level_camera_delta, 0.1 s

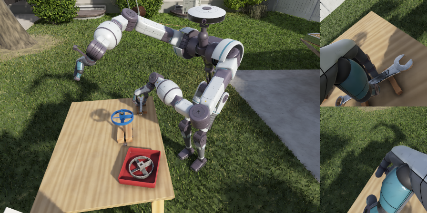R -506 543 1023, -47 82 -33, -41 13 90, 30, tips 24 23 135, 24 93 137, 9 54 93. L -144 858 1213, -3 100 0, 100 3 7, 14, tips 20 -41 152, 29 -75 154, 5 -75 154. Base. Camera 1786, 0 59 81, 100 -1 0

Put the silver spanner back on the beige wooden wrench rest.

R500500500500500500501t500500500i500500500m500500500 L501502500499498500486t501481494i500511496m500507497
